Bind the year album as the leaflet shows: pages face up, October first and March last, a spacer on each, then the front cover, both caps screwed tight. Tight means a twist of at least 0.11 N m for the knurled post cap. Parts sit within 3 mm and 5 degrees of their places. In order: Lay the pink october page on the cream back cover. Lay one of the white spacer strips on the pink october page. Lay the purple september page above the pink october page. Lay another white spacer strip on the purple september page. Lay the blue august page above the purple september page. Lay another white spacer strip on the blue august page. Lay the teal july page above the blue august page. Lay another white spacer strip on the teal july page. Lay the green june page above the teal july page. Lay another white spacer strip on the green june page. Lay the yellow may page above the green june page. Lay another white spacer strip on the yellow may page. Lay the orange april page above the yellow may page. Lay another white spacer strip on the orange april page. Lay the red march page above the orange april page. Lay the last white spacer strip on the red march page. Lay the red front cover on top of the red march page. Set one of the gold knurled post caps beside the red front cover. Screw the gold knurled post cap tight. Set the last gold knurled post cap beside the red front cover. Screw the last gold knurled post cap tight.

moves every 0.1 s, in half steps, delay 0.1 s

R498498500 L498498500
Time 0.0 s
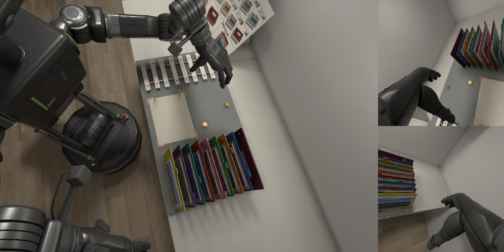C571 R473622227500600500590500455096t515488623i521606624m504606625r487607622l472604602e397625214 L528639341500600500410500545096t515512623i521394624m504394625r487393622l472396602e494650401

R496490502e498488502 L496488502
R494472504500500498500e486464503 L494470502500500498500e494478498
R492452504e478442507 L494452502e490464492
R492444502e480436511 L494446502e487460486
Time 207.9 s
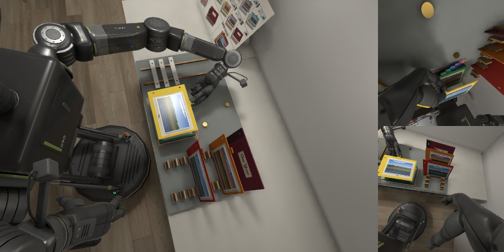C571 R454623245459588526589544491096t515488623i523606624m506606625r490540566l478539560e428602167 L519676335427487433512401505000t514460624i524449625m506448625r490457556l478458551e481648389

L498512500e504502496
L498506500t502482493i497507497
L498502500
hold
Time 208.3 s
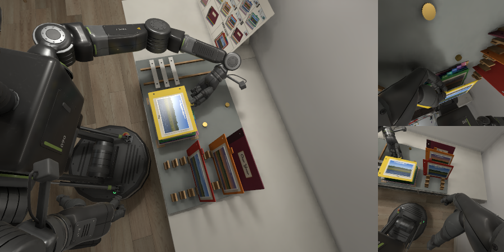C571 R454623245459588526589544491096t515488623i523606624m506606625r490540566l478539560e428603167 L519678335427487433512401505000t514460624i523448625m506448625r490457556l478458551e482649389

hold
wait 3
L498498500
L498500500
L498500500498500500500
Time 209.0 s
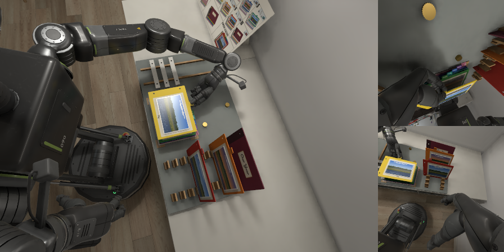C571 R454623245459588526589544491096t515488623i523606624m506606625r490540566l478539560e428603167 L519678335427487433512401505000t514460624i523448625m506448625r490457556l478458551e482649389

L498500500
L498500500498500500500
L498502500498500500500
L498502500
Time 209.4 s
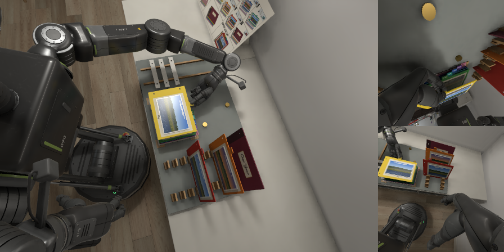C571 R454623245459588526589544491096t515488623i523606624m506606625r490540566l478539560e428603167 L519679335427486433513401507000t514460624i523448625m506448625r490457556l478458551e481649388

L498502500498498500500
L498504500
L498506502
L498506500
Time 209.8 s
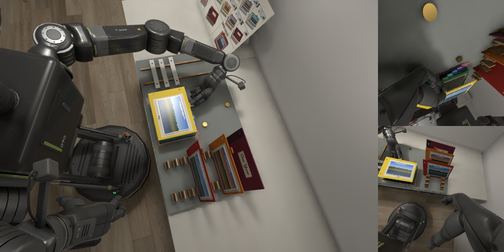C571 R454623245459588526589544491096t515488623i523606624m506606625r490540566l478539560e428603167 L519680335428486433512401508000t514460624i523448625m506448625r490457556l478458551e481650388

L498506500
L498504500
L498502500
L498500500
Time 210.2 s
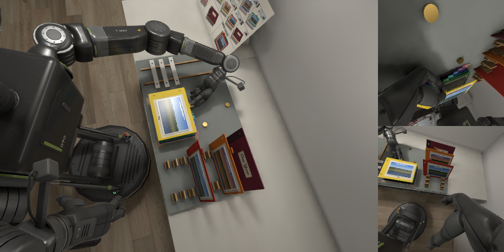C571 R454623245459588526589544491096t515488623i523606624m506606625r490540566l478539560e428603167 L519681335428486433512401507000t514460624i523448625m506448625r490457556l478458551e481651388

hold
hold
L498500500t501486495i499505498m500506497
Lt500495498i500502499m500502499
Lt500501500i500499500m500499500
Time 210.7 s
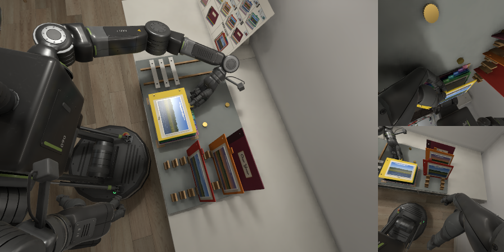C571 R454623245459588526589544491096t515488623i523606624m506606625r490540566l478539560e428603167 L519682335428486432513401507000t514461624i523448625m507447625r490457556l478458551e481651388

Lt500501500
L498498502502500498500t500501500i500498500m500498500
L498496500506500494500t500501500i500497500m500498500
L498496500513500485500t500505500i500494500m500493500r500501501l500501501
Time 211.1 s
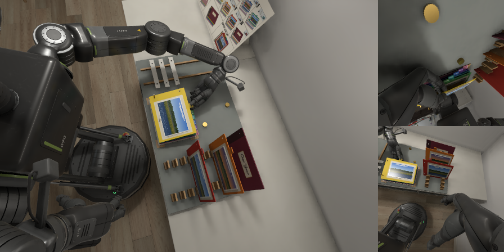C571 R454623245459588526589544491096t515488623i523606624m506606625r490540566l478539560e428603167 L519682335427488432511401506003t514463624i523446625m507445626r490457556l478458551e481650389

L498496500517500481500t501504500i500494500m500493500r500503503l500500503
L496494500521500475500m500496500r500502506l500501503
L496494498525500473500i501498500r500501504l501503504
L496492498527500471500r500500503l501502504
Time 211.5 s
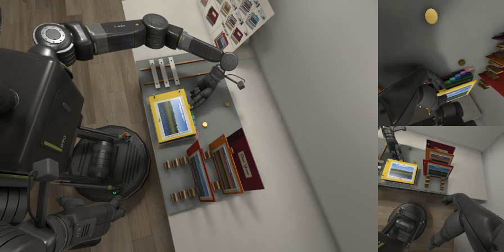C571 R454623245459588526589544491096t515488623i523606624m506606625r490540566l478539560e428603167 L519682335427510432495401491013t515467624i523440625m507439626r490460561l478460555e479646394

L496494496529500471500r500500502l501500502
L494494496527500471500r500500502l501500502
L494496496527500471500r500500502l500500502
L496494496525500473500r500500502
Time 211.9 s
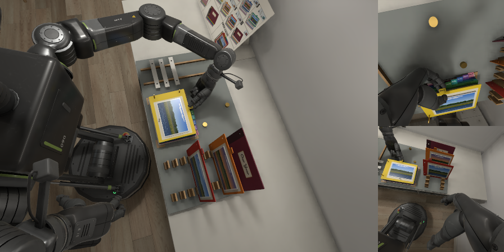C571 R454623245459588526589544491096t515488623i523606624m506606625r490540566l478539560e428603167 L518683334432537437475407473013t515467624i524439625m507439626r490460564l479461558e477641400

L498494496521500475500r500500502l500500502
L500494500517500481500
L504496502513500485500r500500501
L508496502510500490500
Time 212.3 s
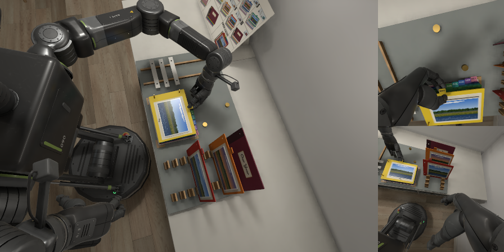C571 R454623245459588526589544491096t515488623i523606624m506606625r490540566l478539560e428603167 L519683334438554443462416461013t515467624i524439625m507439626r490460566l479461560e476638401

L508496502508500492500
L508496502508500494500
L508496504508502492500
L506496506506504490500
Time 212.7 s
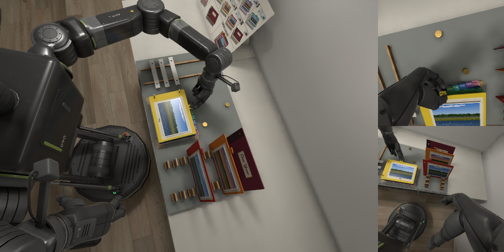C571 R454623245459588526589544491096t515488623i523606624m506606625r490540566l478539560e428603167 L521683335442561446457421456013t515467624i524439625m507439626r490460566l479461560e477637400

L504494508506508488500
L500490510503514486500
L498488512503520482500e491486514
L495486514503526478500e489482518
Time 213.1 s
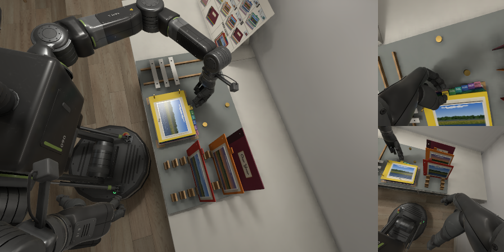C571 R454623245459588526589544491096t515488623i523606624m506606625r490540566l478539560e428603167 L522682337444568454446427459013t515467624i524439625m507439626r490460566l479461560e476635402

L493484516503530476500
L491484518501532476500
L491484518501532476500
L491484516503530476500
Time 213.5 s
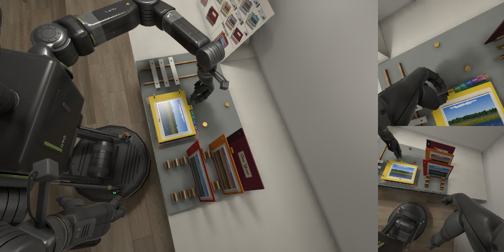C571 R454623245460588526589544491096t515488623i523606624m506606625r490540566l478539560e428603167 L521679341447578467426438472013t515467624i524439625m507439626r490460566l479461560e472633407

L491482516503530476500
L491482516501532476500
L491484518501532476500
L489484518503530476500
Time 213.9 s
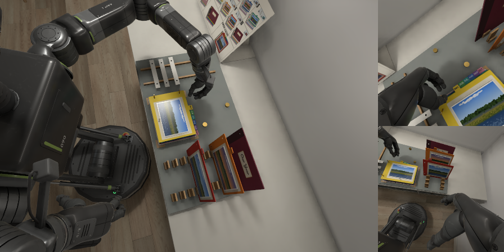C571 R454623245459588526589544491096t515488623i523606624m506606625r490540566l478539560e428603167 L519677345455587479413453489013t515467624i524439625m507439626r490460566l479461560e467632412

L489484518503530476500
L491484518501532476500
L491486518501532476500
L489486518503530476500
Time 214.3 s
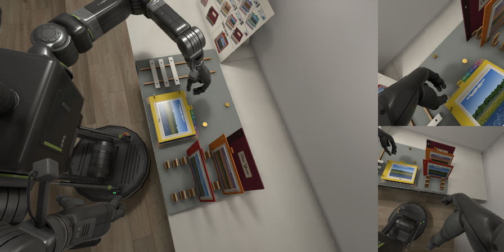C571 R454623245459588526589544491096t515488623i523606624m506606625r490540566l478539560e428603167 L518674349468594489405469509013t515467624i524439625m507439626r490460566l479461560e461631418

L489486518503530476500
L489486518501530476500
L489484518501532478500
L489486518501532478500
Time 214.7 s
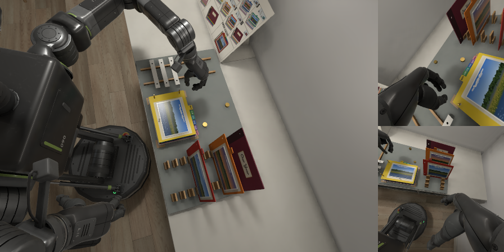C571 R454623245459588526589544491096t515488623i523606624m506606625r490540566l478539560e428603167 L517672353482598496406484529013t515467624i524439625m507439626r490460566l479461560e453631423

L489486518503532476500
L489488518501532480500
L487490519501532484500
L487492517500534488500
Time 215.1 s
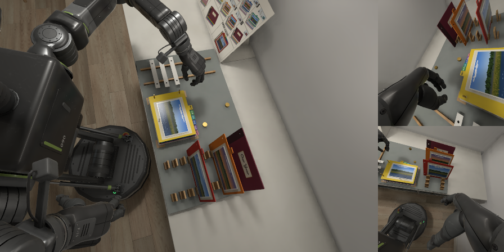C571 R454623245460588526589544491096t515488623i523606624m506606625r490540566l478539560e428603167 L515670357497600500414497550013t515467624i524439625m507439626r490460566l479461560e444630427

L484494513500536492500
L482496511498538498500
L482498513500540500500
L482498513500540500500
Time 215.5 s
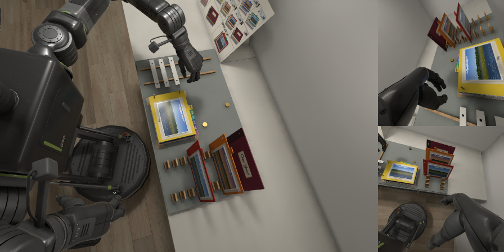C571 R454623245460588526589544491096t515488623i523606624m506606625r490540566l478539560e428603167 L512669360500600500430500571013t515467624i524439625m507439626r490460566l479461560e439630429

L482500513500540500500
L480500511500540500500
L480498511500540500500
L482498511500540500500
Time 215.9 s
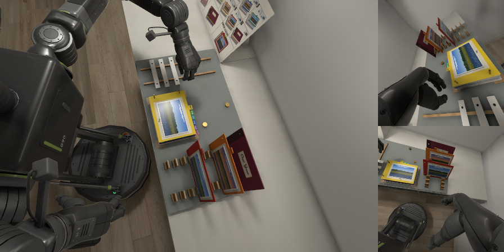C571 R454623245460588526589544491096t515488623i523606624m506606625r490540566l478539560e428603167 L508669362500600500452500588013t515467624i524439625m507439626r490460566l479461560e437630430

L482498511500540500500e506492498
L482500511500540500500e506494498
L482498511500540500500
L482500511500540502500
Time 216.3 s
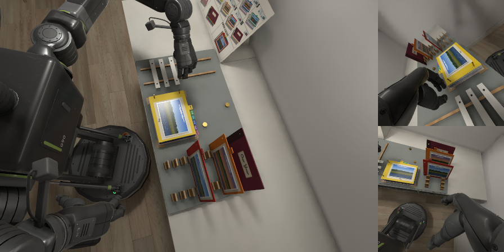C571 R454623245460588526589544491096t515488623i523606624m506606625r490540566l478539560e428603167 L505669365501600500479500598013t515467624i524439625m507439626r490460566l479461560e438629430

L482498511500540502500
L480498511500538500500
L480498511500538500500
L480498511502540500500
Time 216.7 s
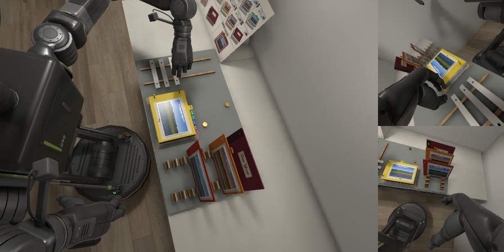C571 R454623245460588526589544491096t515488623i523606624m506606625r490540566l478539560e428603167 L501669367500600499507501600013t515467624i524439625m507439626r490460566l479461560e440630429

L482498511502540500500
L482498511500540500500
L482500513500538502500
L480500511500538502500
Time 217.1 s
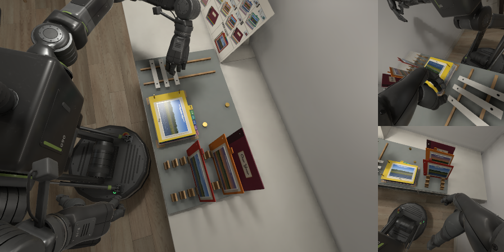C571 R454623245460588526589544491096t515488623i523606624m506606625r490540566l478539560e428603167 L497669370500600500534500594013t515467624i524439625m507439626r490460566l479461560e443631428

L478502509500540500500
L476504507500540500500
L474508505502540500500
L472510503502540500500
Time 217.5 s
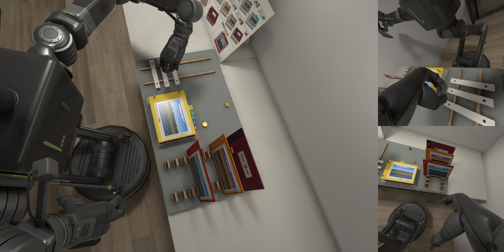C571 R454623245460588526589544491096t515488623i523606624m506606625r490540566l478539560e428603167 L493670371500600500559500581013t515467624i524439625m507439626r490460566l479461560e445632427

L472512501500536500500
L480508501500524502500
L492502500
hold
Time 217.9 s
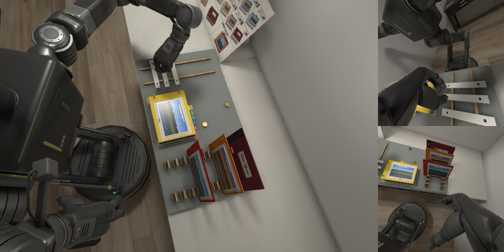C571 R454623245460588526589544491096t515488623i523606624m506606625r490540566l478539560e428603167 L489672372500600500573500569013t515467624i524439625m507439626r490460566l479461560e446633426

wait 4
L500498498
hold
hold
hold
L488504500500516500500e498494502
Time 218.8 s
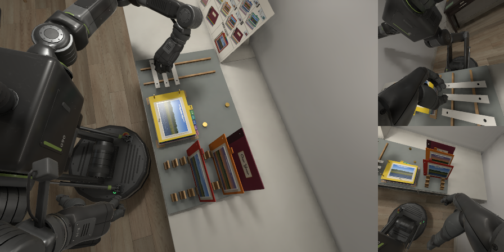C571 R454623245460588526589544491096t515488623i523606624m506606625r490540566l478539560e428603167 L489672372500600500572500569013t515467624i524439625m507439626r490460566l479461560e447633426

L476510501500532500500
L468512501500540498500
L468514501500540500500
L470516503500538500500
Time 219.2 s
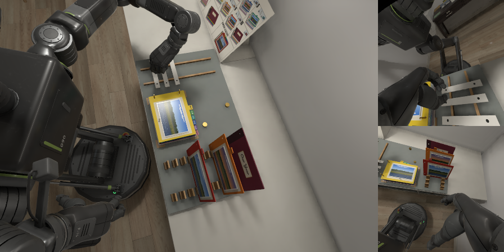C571 R454623245460588526589544491096t515488623i523606624m506606625r490540566l478539560e428603167 L484675372500600500587500549013t515467624i524439625m507439626r490460566l479461560e447633426

L472520503500536500500
L474522501500530500500
L480526501502524500500
L488524500502516500500
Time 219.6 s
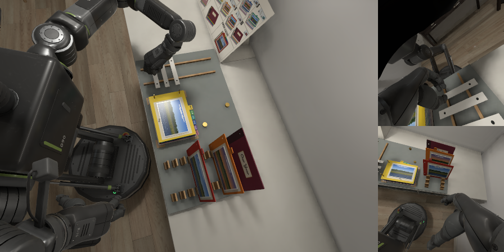C571 R454623245460588526589544491096t515488623i523606624m506606625r490540566l478539560e428603167 L479680372500600500596500529013t515467624i524439625m507439626r490460566l479461560e447634426

L494520500500508500500
L498510500
hold
L500498500500500500500
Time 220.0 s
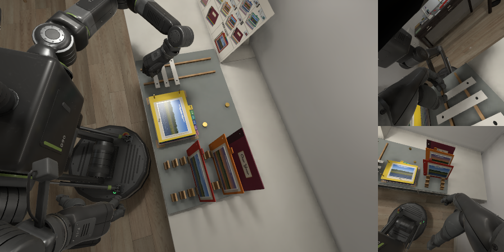C571 R454623245460588526589544491096t515488623i523606624m506606625r490540566l478539560e428603167 L478682373500600500597500526013t515467624i524439625m507439626r490460566l479461560e447635426

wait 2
L498502500t500506500i500494500m500495500
L498506500m500494500
L500514500
L500518498
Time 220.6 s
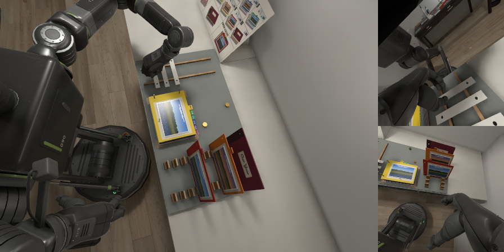C571 R454623245460588526589544491096t515488623i523606624m506606625r490540566l478539560e428603167 L478684373500600500597500526024t515472624i524434625m507433626r490460566l479461560e447635426

L500522498
L498524500
L498522500
L498518500
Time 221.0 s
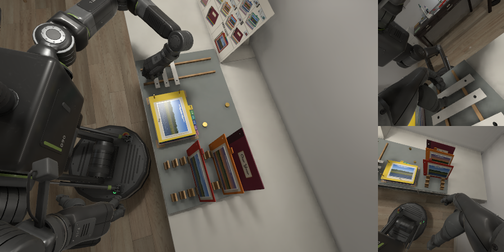C571 R454623245460588526589544491096t515488623i523606624m506606625r490540566l478539560e428603167 L478689373500600500597500526025t515473624i524434625m507433626r490460566l479461560e447637425

L500510500
L500506500
L500502498
hold
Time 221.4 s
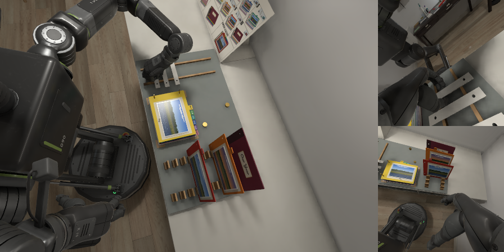C571 R454623245460588526589544491096t515488623i523606624m506606625r490540566l478539560e428603167 L478691373500600500597500526025t515473624i524434625m507433626r490460566l479461560e447637425

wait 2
Lt500495500i500504500m500506499
hold
Lt500495500i500504500m500505500
Lt500501500i500504500m500499500
